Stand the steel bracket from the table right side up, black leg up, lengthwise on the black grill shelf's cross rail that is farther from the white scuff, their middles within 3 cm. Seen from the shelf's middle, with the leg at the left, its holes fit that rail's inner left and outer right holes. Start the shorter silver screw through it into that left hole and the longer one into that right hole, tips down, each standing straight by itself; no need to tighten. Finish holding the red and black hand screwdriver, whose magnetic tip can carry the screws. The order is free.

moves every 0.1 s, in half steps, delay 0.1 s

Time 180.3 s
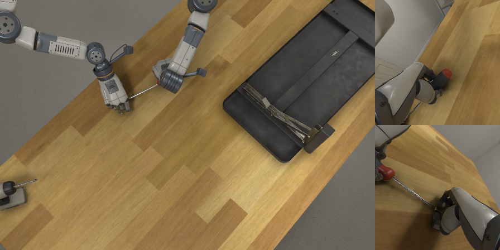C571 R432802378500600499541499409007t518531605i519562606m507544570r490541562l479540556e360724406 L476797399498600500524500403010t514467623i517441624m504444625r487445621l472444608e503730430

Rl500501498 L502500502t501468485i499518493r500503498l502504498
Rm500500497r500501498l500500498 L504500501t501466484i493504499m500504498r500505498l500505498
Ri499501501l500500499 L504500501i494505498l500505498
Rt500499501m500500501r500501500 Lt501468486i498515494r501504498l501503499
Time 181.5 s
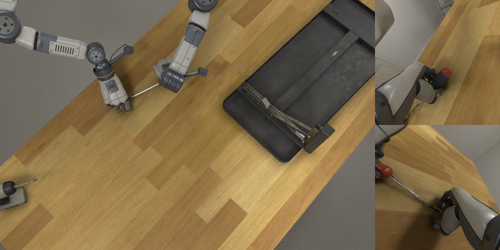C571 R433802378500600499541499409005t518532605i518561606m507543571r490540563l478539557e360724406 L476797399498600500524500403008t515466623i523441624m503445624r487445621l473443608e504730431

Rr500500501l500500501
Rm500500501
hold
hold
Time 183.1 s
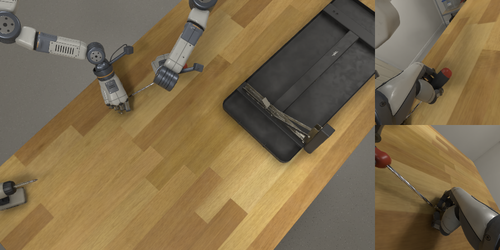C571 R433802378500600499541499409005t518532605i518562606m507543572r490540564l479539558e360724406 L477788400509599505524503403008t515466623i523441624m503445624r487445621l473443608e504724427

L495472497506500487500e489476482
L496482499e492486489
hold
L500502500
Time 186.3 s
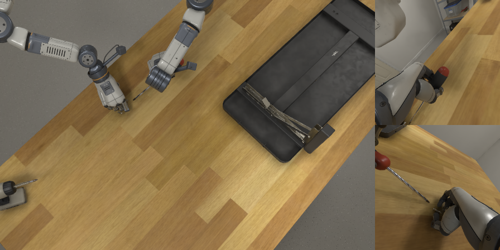C571 R433800378513599505541499409008t518530607i518563608m506543574r490540566l478539559e355724407 L477783399518598509525504403004t516464622i517443624m504447624r487447620l473445608e501719424

Ll500502499
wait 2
R500500500495496509500
R500500500491492520500
R500502500493492519500
R500506500496494513500 Lt500470486l500502500
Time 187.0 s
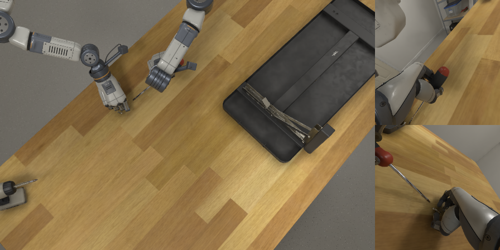C571 R433800377506600502544499410008t517530606i518563608m506543574r490540566l478539559e357723406 L477783399518598509525504403004t516464622i517443624m504448624r487447620l472446607e501719424

R500508500
R498510500
Lt500470486i502522490l500503499
R500504502
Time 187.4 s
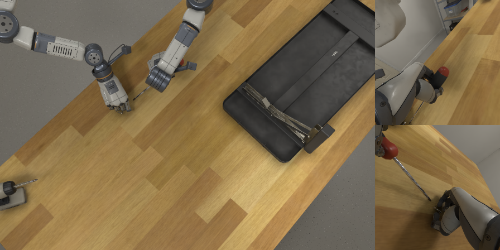C571 R432801377500600500546500411008t517530606i518563607m506543574r490540566l478539559e360723406 L477783399518598509525504403004t516464622i517443624m504448624r487447620l472446608e501719424

Rt500505500i500496501 Li501521491
R500504502500500500500 Li498516494r501504498l500505499
Ri500496501
Ri500495500
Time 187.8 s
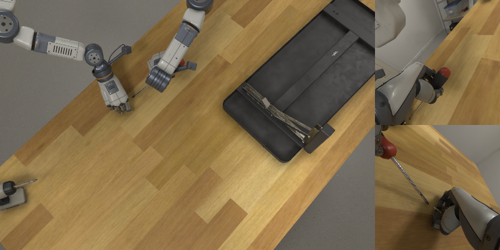C571 R433801377500600500546500411003t517534606i518561608m506543574r490540566l478539559e360723406 L477783399518598509525504403003t516465622i522444624m504448624r487446620l473445608e501719424

Rt500501500 Li499518492l501505499
Rt500501500i501495500
Rt500497500i500496500
Ri500496500 Li496512495l501506498
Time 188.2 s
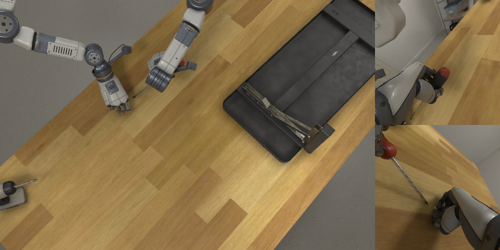C571 R433801377500600500546500411000t517536606i519557607m506543574r490540566l478539559e360723406 L477783399518598509525504403003t516465622i525445623m504448624r488446620l473445609e501719424

Ri500496500
R498504502t500501500i500499500
Rt500505499i500498499m500500498r500500497l501500498 Li497516494l502506498
Rm500500497
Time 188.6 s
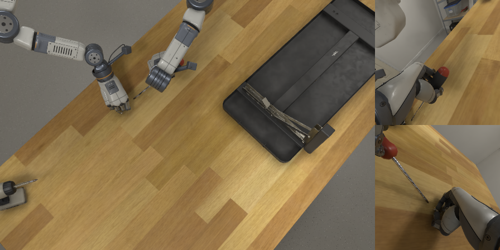C571 R433801377500600500546500411000t517533606i519553607m506543574r490540566l478539559e360723406 L477783399517598509525504403003t516464622i523443624m504448624r488446620l472446608e502719424

Rt500504498i500498499m500500497r500500497l501500497
Rm500500497r500500497 Li497517493l503505498
Ri500498499m500500497r500500497l500500498
Rt500502500m500500497r500500497l500500498
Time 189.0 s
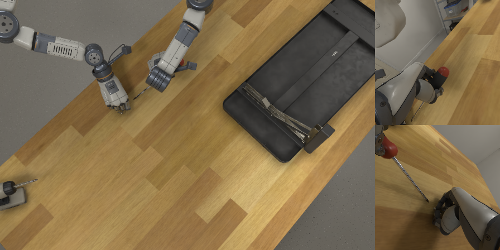C571 R433802377500600500546500411000t517537605i519553606m506543571r490540563l479539556e360723406 L477783399517598509525504403003t516464622i522443624m504448624r488446620l472446608e502719424

Rm500500497r500500497l500501498 Li499519492l503504498
Ri500498500 L500502500
Rt500501500i500499500m500500501r500500501l500500501 L504510501497500507500i501520491
Rt500499500i500501500 L511520502492502513500i503522490r500502499e518492513
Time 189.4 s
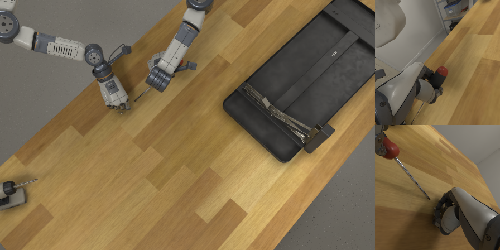C571 R433802377500600500546500411000t517537605i519553607m506543567r490540559l479540554e360723406 L477783399517598509525504403002t515463622i517443624m504449624r488447620l471448608e502719424

R500502500t500496501i500503500 L512524502490502516500e521490517
Rt500494501i499506500 L512524502491502518500
Rt500491501i498511501m500500502r500500502l500500502 L511526502491502518500t500470486i501520491l504502499
Rt500491502i498512501l501499503 L511524502492502515500
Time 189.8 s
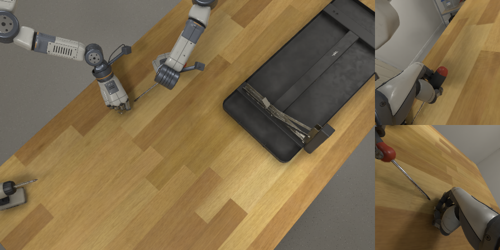C571 R433802377500600500546500411000t517534606i519555606m506543569r490540561l478540555e360723406 L479788399506600502523501403002t515463622i519444623m504449624r487447620l472447608e506718427

Rt500493501i498511501m500499503r500500502 L508520501494502511500i500518492l504503499
Rt500495501i499507501m500500502r500500502l500500502 L506518501493502509500i497513494l504504498
Rt501500500i500500501m500501503r500501503l500500502 L504518499495502509500i496512495l503504498
Rt501505499i501494499m500501500r500501500l500501500 L504518499495500509500
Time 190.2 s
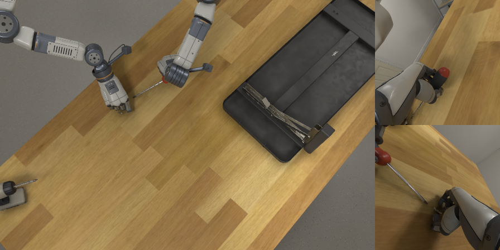C571 R433801377500600500546500411014t517526606i517568607m506543572r490540564l479539558e360723406 L480793399495600496521497402002t515464622i523445623m504449624r487445620l473444608e509720431

Rm500500497r500500497l501500497 L504518499495500509500t500471487i498516494l503503499
Rt500504499r500500497l501500497 L504516499495502507500
Rm500500497r500500497l501500498 L504510499499502504500i498518493l503502499
Ri500499500m500500497r500500497l500500498
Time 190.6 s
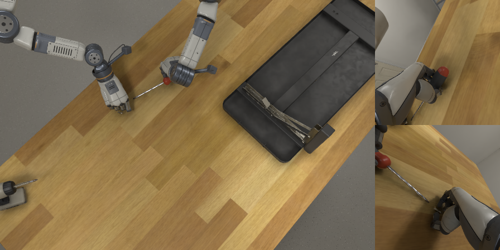C571 R433802377500600500546500411006t518531605i518562606m506543570r490540562l479539556e360723406 L481797399488599492521495402002t515463622i522444624m504449624r487445620l473444608e510721433

Rt500501500i500499500m500500497l500500498
Rt500501500m500500497r500501498l500500498
Ri500500501m500501498l500501499
Ri500501501m500501500
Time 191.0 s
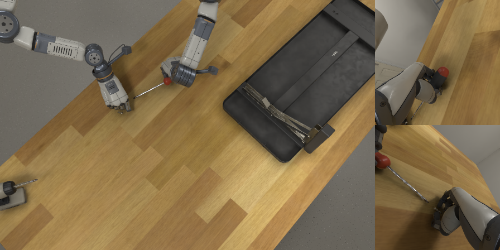C571 R433802377500600500546500411005t518533605i518561606m507543566r491540559l479540554e360723406 L481797399487599493521495402002t515463622i522444624m504449624r487445620l473444608e510721433

Rt500499500m500500502r499501501l500501501 Lt501472488i498516493l503502499
R500496500t500498501i500502501m500500503r499500502l500500501 Lt499479492i499512495m500503498r500503499l503501499
R500490500t500497501i499503501m500499505r500500504l501499502 Lt499486496i500509497m500501499r500502499l502501500
R500486500t500497501i499503501m500500506r500499505l501498503 Lt499494498i500504499r500501500l501500500
R498484500t500497501m500500505r500499505l500499503 Lt500500499i500499500m501500500r500499500l500499500
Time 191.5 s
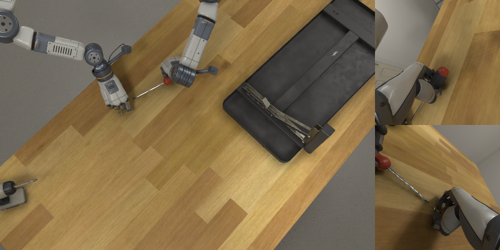C571 R433801378500600500546500411007t518531606i518563607m506544569r490541561l479540555e360722406 L481797399488599493521495402003t515464622i521443624m504448624r487445620l473444607e509721433

R500484498t500498500i500502500m500500502r500499503l500499502 Lt500501499i500498500m500498500r500497500l500498500
R500484500i500501500m500500501r500500502l500500502 Lt500499500i501500500m500500499r500499500l500499500
R500484500 Lt500501500i500498500m500498500r500498500l500498500
R500484500 Lt500502500i500497500m500497500r500498500l500498500
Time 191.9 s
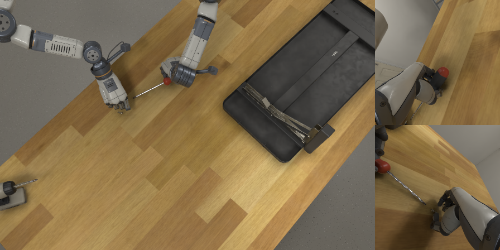C571 R432797378500600500546500411011t518528606i518566608m507543574r490540566l479539558e359720405 L481797399488599493521496402007t515466622i521442624m504447624r487443620l472442608e509721433

R502486500 Lt500509501i499490501m500485500r500490501l501491501
R500486500 Lt500507502m500489501r501493501l500492501
R500486500 Lt500510502i499484502m500486501r501489501l500488501
R500486500 Lm500495501r501495500l500493501
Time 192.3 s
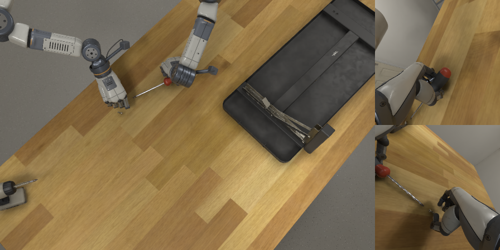C571 R432793378500600500546500411011t518528606i518566608m507543574r490540566l479539559e358718404 L481797399488599493521496402024t515474624i521435624m504434625r487435621l472434609e509721433

R500490500 Lt500509500i500483500m500493500r500492500l501491501
R500496500 Lt500504500i500486500
L498504502t500501500i501488500
R500500500 Lt500502500i501491500m500496500r500495500l500496500
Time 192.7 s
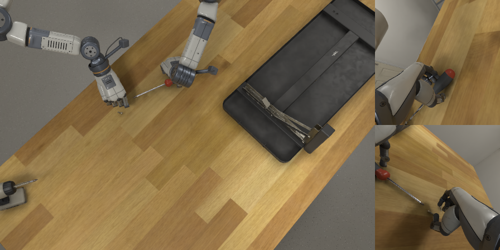C571 R432792378500600500546500411011t518528606i518566608m507543574r490540566l479539559e358717404 L481797399488599493521496402042t515482624i520421625m504427625r487427621l473425610e509721433

hold
Lt500504500i501493500m500496500r500496500l500496499
Lt500504500i500493500m500495500r500496500l500496499
Li500495500
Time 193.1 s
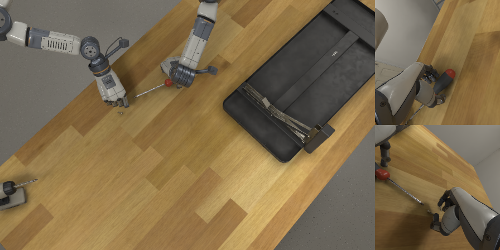C571 R432792378500600500546500411011t518528606i518566608m507543574r490540566l479539559e358717404 L481797399488599493521496402049t515483624i521416625m504423625r487422621l473421610e509721433

Li500496501m500498500l500498500
Li501499501
Li501500501
Li501501500
L500504500498500500500
Li500502500
L502504500t500503500i500501500m500498500r500497500l500498500
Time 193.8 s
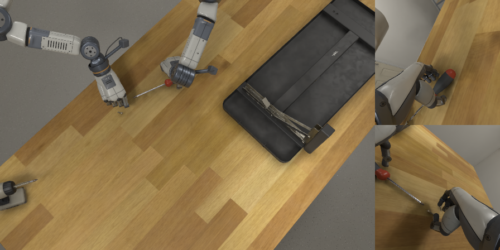C571 R432792378500600500546500411011t518528606i518566608m507543574r490540566l479539559e358717404 L480796399488599493521496402054t515486624i521414625m504420625r487420621l472417609e509721433

L502478500
L502442500t500504500i500500501m500497500r500496500l500497500
L499426496498498500500t500505500i500498500m500495500r500495500l501497501
L497432492496494503500t500503500i499500500m500497500r500498500l501499500
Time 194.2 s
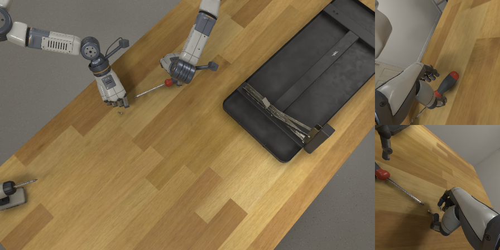C571 R432792378500600500546500411011t518528606i518566608m507543574r490540566l479539559e358717404 L481788399488599492521495402059t515490624i521414626m504417625r487416621l472414609e511719434

L492454479487486508500t500513500i500489499m500487500r500487500l500489496
L490478465474474514500t500514501i500487501m500493501r500495500l500496498
L491492457469466519500i500489500m500488500r500488500l499487495
L494496450469462519500t501511499i500491499m500487500r500490500l499486494
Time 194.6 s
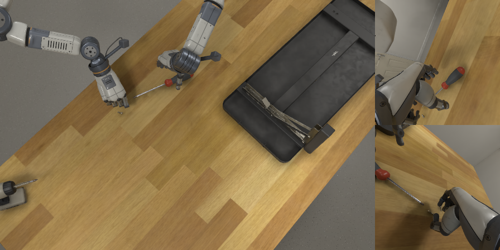C571 R432792378500600500546500411011t518528606i518566608m507543574r490540566l479539559e358717404 L479780391482595473539482410087t514505625i521400626m504406626r487406622l473408608e516714440

L499494447468462517500i500494498
L505492444466462516500r500492500
L513490445466462514500l499497498
L521488446468462513500t500501500
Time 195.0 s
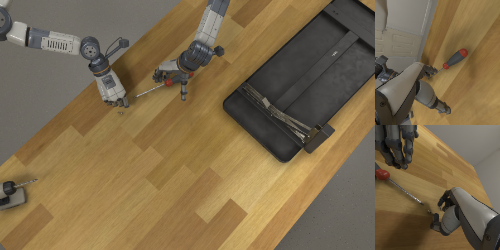C571 R432792378500600500546500411011t518528606i518566608m507543574r490540566l479539559e358717404 L479778380482584449563470429096t515511623i521396625m504394626r487394622l473398603e519714445

L528488449468462513500
L536486449467462511500
L545486452467460509500
L551486455467460509500
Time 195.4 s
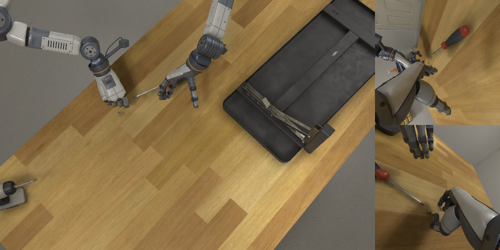C571 R432792378500600500546500411011t518528606i518566608m507543574r490540566l479539559e358717404 L487774367494567426583462459096t515512623i521396625m504394626r487393622l472399604e522714452

L558484460467460509500
L565482465467460508500
L570482472468460505500
L575482475468460505500
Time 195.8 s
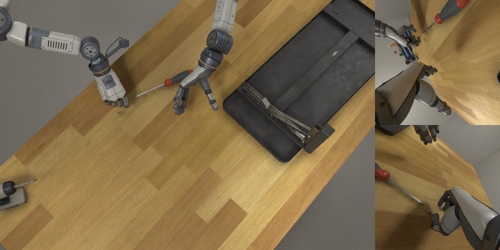C571 R432792378500600500546500411011t518528606i518566608m507543574r490540566l479539559e358717404 L501770359516548413592462496096t515512623i521396625m504394626r487393622l472399604e524713458

L554488483476472504500
L525496494490488500500
hold
hold
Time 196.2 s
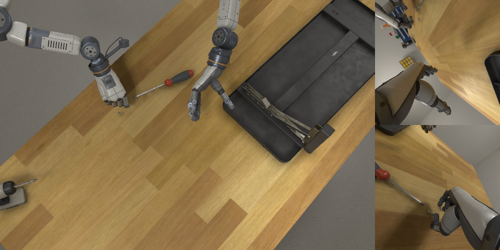C571 R432792378500600500546500411011t518528606i518566608m507543574r490540566l479539559e358717404 L511767356530536412592464516096t515512623i521396625m504394626r487393622l472399604e524713462

L498500500
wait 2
L498500500500500502500
L494500501501500506500
L488502502504498510500
